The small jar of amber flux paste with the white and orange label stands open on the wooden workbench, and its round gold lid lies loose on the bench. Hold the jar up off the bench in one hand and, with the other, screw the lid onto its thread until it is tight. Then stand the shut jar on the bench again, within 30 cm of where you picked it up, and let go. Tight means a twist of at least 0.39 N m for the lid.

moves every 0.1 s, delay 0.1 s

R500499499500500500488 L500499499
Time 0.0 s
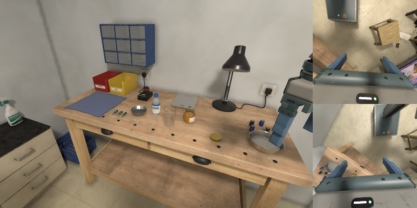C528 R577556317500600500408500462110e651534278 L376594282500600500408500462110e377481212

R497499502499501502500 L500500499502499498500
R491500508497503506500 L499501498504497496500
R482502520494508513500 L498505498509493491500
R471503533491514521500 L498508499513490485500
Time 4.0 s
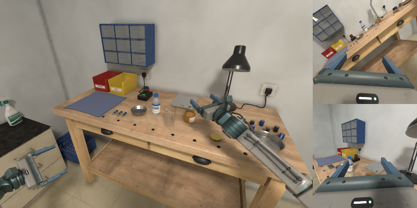C528 R555581418472494596596493527098e625617299 L397631372563510577559559444110e401643247

R508521526467532522500 L515519567489491478500
R504521526466531522500 L517519566488491478500
R500521527465529523500 L519519562487491479500
R495521528464528523500 L520517554488492482500
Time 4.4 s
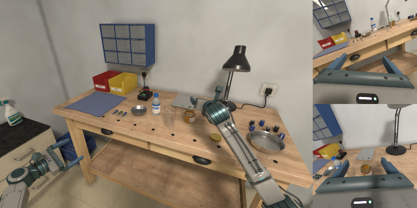C528 R558589427504526596598519490098e599630312 L402638393558505582575536445110e409636264

R492521530464528523500 L517513540490494487500
R488521530464527522500 L513508526493496491500
R487521531463528521500
R486522529463528520500
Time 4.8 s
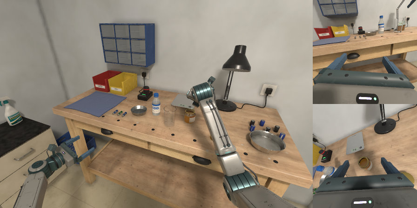C528 R556597438520568571580531448098e567619334 L408642406553505585583518447110e414627277

R487523525464528518500
R488525518465528515500 L500499499499499500500
R490525509468526512500
R491523500471523509500
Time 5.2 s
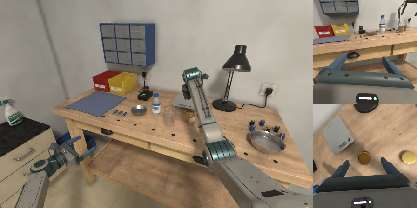C528 R552606446521592532554516418098e553596348 L408643407552506585583517448110e414627277

R493518494478518506500
R495511492485513504500
R498505493492507502500
hold
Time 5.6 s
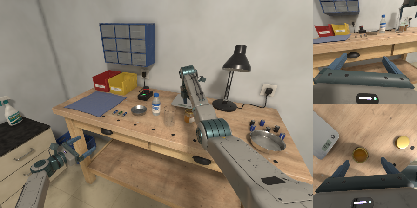C528 R550611445519598510540502408098e549583352 L408643407552506585584517448110e414627276

hold
R500499498
hold
hold
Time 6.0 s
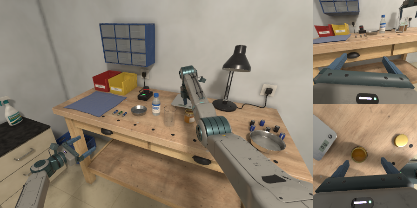C528 R550611444519598508538500408098e549581352 L408643407552506585584517448110e414627276

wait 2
R500497497 L500497498
R500497496 L500496497
hold
R500497496
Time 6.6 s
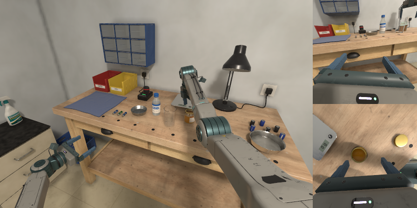C528 R550611444519598508538500408098e549581352 L408642407552506585584517448110e414628276

hold
hold
hold
R500499499500497500500
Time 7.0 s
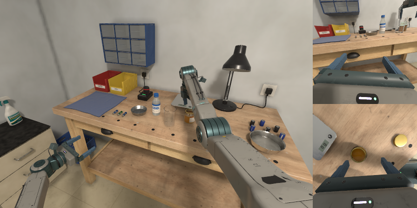C528 R550611444519598508538500408098e549582352 L408642406552506585584517448110e414628276

R500499501500493500500
R501500503500486500500
R501500504500481500500
R501501505500477500500
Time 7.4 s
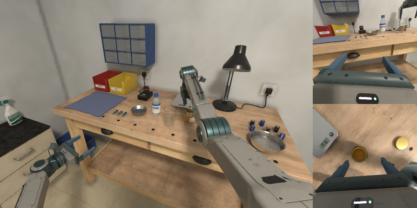C528 R550611445518598510549500413098e550582352 L408642406552506585584517448110e414628276

R501502506500475500500
R502502506500475500500
R502505506501476500500
R503514506501480500500
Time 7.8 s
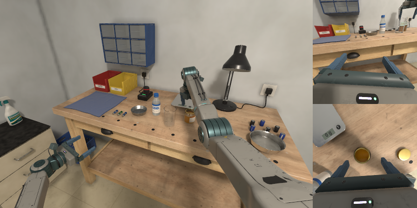C528 R551612447515598514570500429098e551583352 L408642406552506585584517448110e414628276

R503524506501485500500
R504533506
R504536505500496500500
R504529504
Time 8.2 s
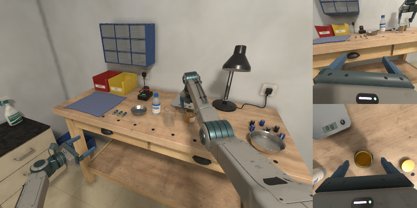C528 R552620450513598516579500438098e552584352 L408642406552506585584517448110e414628276

R503520502
hold
hold
hold
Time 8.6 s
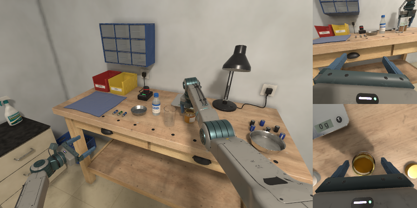C528 R553627451513598516579500439098e552584352 L408642406552506585584517448110e414628276

R500499497500500500460
R500499497500500500460
R500498497500500500460
hold
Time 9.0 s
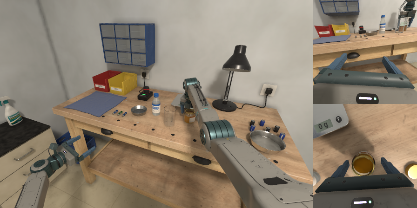C528 R553628451513598516579500439098e552584352 L408642406552506585584517448110e414628276

R500498498500500500460
R500498498500500500460
R499498498500500500490
R499498498501500500490
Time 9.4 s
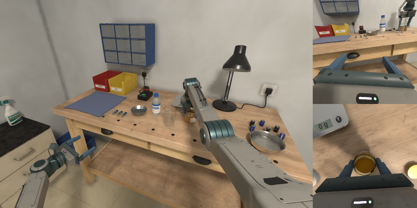C528 R553627451513598516579500439067e552584352 L408642407552506585584517448110e414628276

R499498498501500500490
hold
hold
hold
R500498497500500500500
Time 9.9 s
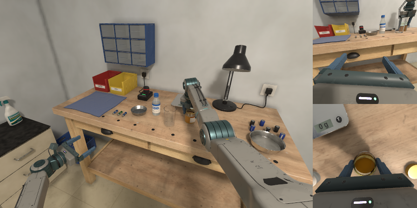C528 R553627451513598516579500439067e552585351 L408642406552506585584517448110e414628276

hold
hold
hold
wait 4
R500496497 L500496499
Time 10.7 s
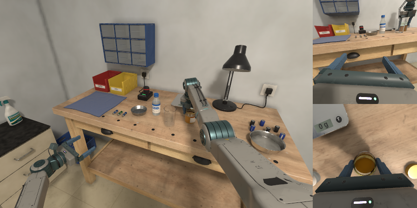C528 R553627451513598516579500439067e552585351 L408642406552506585584517448110e414628276

R500491497e498489501 L500491499e498488504
R500483497e498481501 L500483499e498480504
R499472498e498471501 L500474498e498472503
R499464497e498466502 L500466497e499469503
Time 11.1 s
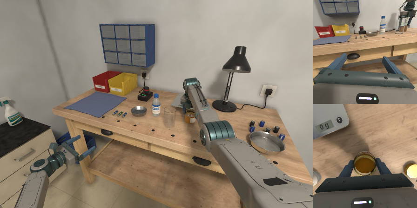C529 R553628450513598516579500439067e552586351 L408642406552506585584517448110e414629276

R499460497e498463502 L500463497e499468502
R499461497e498463502 L499463497e498467503
R500464497e498464502 L499467498e498466503
R500466497e498465501 L499468498e498466503
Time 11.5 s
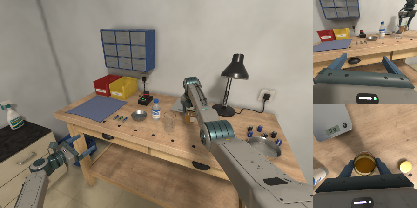C528 R553626451513598516579500439067e552586351 L408640406552506585584517448110e414629276

R500467497e498465501 L500469498e498466504
R500467497e498465501 L500468498e499466504
R499467497e498465501 L500468498e499466504
R499469497e498465501 L500470498e498466504
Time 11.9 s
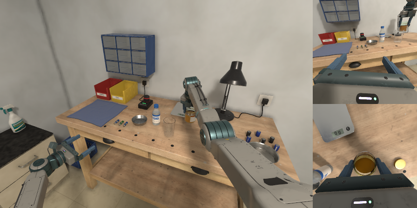C529 R553626451513598516579500439067e553585351 L408640406552506585584517448110e414628276

R499474497e498467501 L500475498e498466504
R499483497 L500483498e498474504
Le498484504
hold
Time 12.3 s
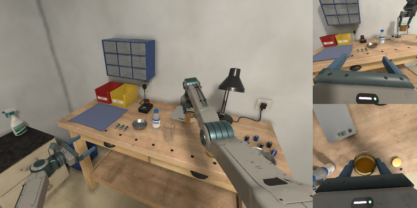C528 R553627451513598516579500439067e552586351 L408642406552506585584517448110e414628276

hold
hold
R500495497
hold
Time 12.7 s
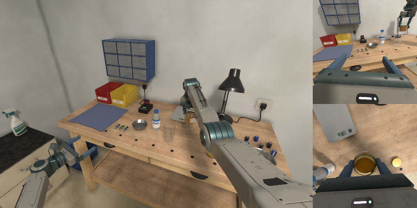C529 R553628450513598516579500439067e552585351 L408642406552506585584517448110e414628276

hold
R496493496 L504498499500501499500
R490489496500499499500 L510498500500502499500
R477482494500497499500 L524497503500503498500
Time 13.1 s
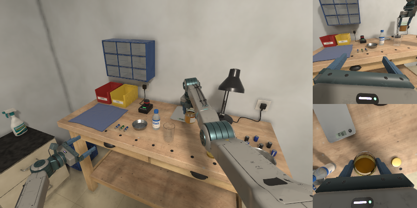C529 R553627450513598516579500439067e552585351 L408642407552506585583516447110e414628276

R464475492500495499500 L537496506500505496500
R451471488501494499500 L550496508500506495500
R444471486501494499500 L558495510499507494500
R438477484500493500500 L564495510499507494500
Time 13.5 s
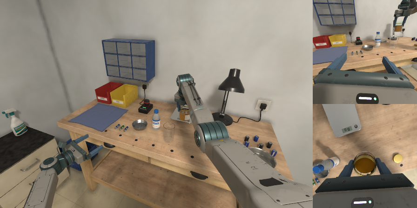C529 R542620449513598517582499443067e548585351 L420642409557504582581513443110e419627278

R435484483500493500500 L566494510498507494500
R433491481500493501500 L566494509498507494500
R432498480500494501500 L566493509498507495500
R432505478500493501500 L564494507498507495500
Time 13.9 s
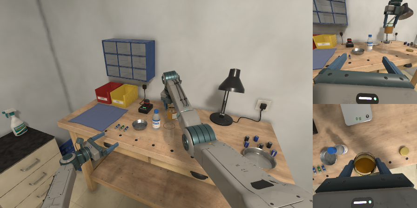C529 R519616443511598518587500450067e534588348 L443641414564501577577506436110e430624284

R433510477500493501500 L560494506498506495500
R434515476500493500500 L548495503498505496500
R436518476500493500500 L535495502
R436521475500493500500 L520495500499502499500
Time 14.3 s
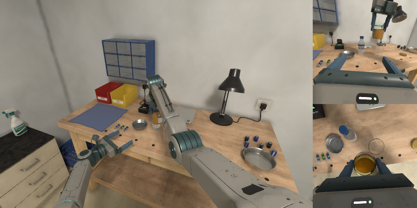C529 R498621437509598519590500457067e523592343 L460640416568500573573501432110e437621288

R437523475500493500500
R440522473500493500500 L504497497
R442521471500494500500
R448518468500495500500
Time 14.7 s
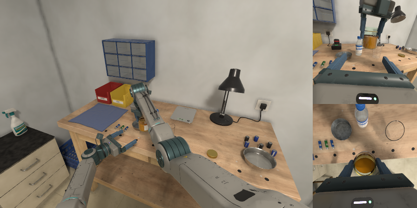C529 R481628430508598519593499463067e515594339 L463639416569500572572500431110e439620288

R453513465
R459509464
R465506464500499501500
R472503469
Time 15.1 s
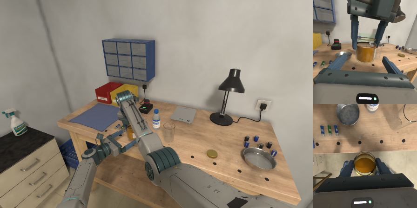C529 R465634419507598520594500466067e505601331 L463639416569500572572500431110e439620288

R480502476
R488500484
R494499491
hold
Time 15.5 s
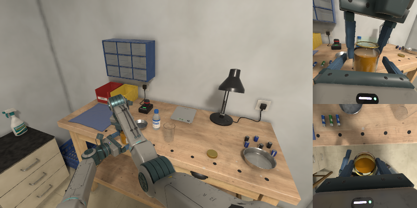C528 R460635413507598520594500467067e501604327 L463639416569500572572500431110e439620288

hold
hold
hold
hold
R500497499 L501497497
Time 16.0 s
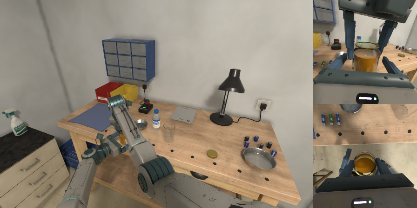C528 R459635413507598519594500466067e501604326 L463639416569500572572500431110e439620288

hold
L501497497
R501498499
hold
hold
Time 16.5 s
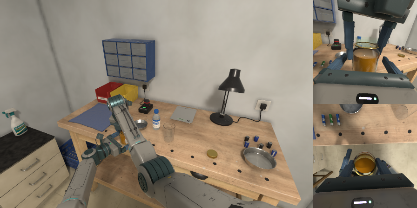C528 R459635413507598519594500466067e501604327 L463639416569500572572500431110e439620288

hold
L500497497500500500460
L500497497500500500460
L500498497500500500460
hold
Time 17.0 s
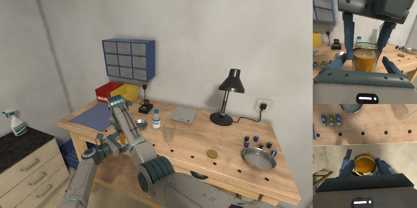C528 R459635413507598519594500466067e501604327 L463639416569500572572500431110e439621288

L501498498500500500460
L501497498500500500460
L501497498501500500460
L501497497501500500490
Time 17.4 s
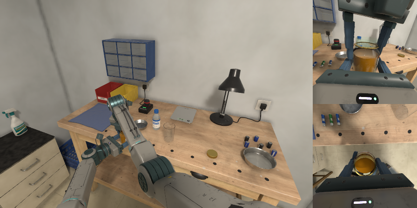C528 R459635413507598519594500466067e501604327 L463639416569500572572500431067e439621288

R500498498501500500520 L501497497500500500490
L500497497500500500490
hold
hold
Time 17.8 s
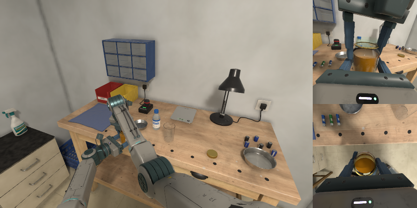C528 R459635413507598520594500466082e501604326 L463639416569500572572500431067e439621288

L500497498
hold
R501496498
R500490497
R500480495500500500490
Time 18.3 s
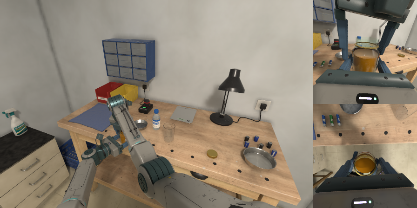C528 R459635413507598520594500466087e501604326 L463639416569500572572500431067e439621288

R499465493
R503454492501502502500
R512450496502505505500
R525455501503509508500
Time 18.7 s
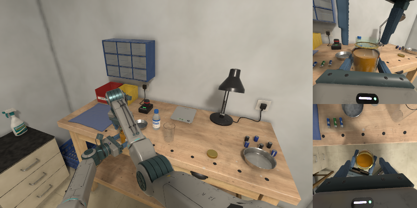C529 R460624412506598521594501466082e500602327 L463639416569500572572500431067e439621288

R541468508503513511500
R554482512503515512500
R562498512503516512500
R565509509502515510500
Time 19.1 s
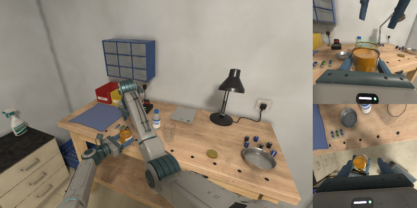C528 R472615414498597524588513454077e507605330 L463639416569500572572500431067e439621288

R565520504501513508500 L501497498
R565525501500512506500
R564529498499511504500
R564530496498510502500
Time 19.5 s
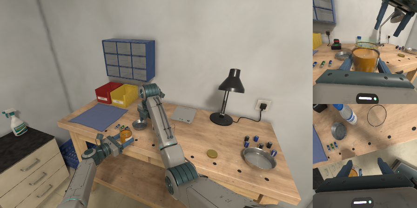C528 R492621417492596526578522442077e523615331 L463639416569500572572500431067e439621288

R564530493498510501500
R564530492497511501500
R565528491497511501500
R566527491496512501500
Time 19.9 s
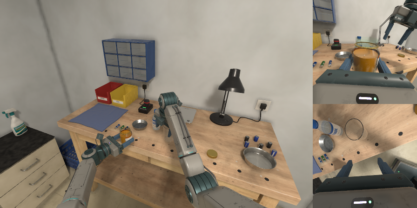C529 R515633415494597524569521431077e544626328 L463639416569500572572500431067e439620288

R567524491495513500500
R567522492494514500500
R567520493494515500500
R568519494493515500500
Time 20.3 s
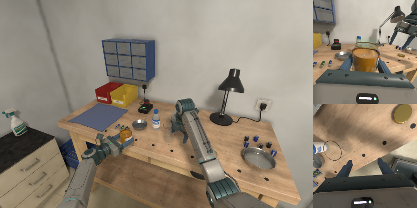C528 R533640413496598520560518422077e558629327 L463639416569500572572500431067e439620288

R569518495492515500500
R569518495492515500500
R569517494491515499500
R568517493491515499500
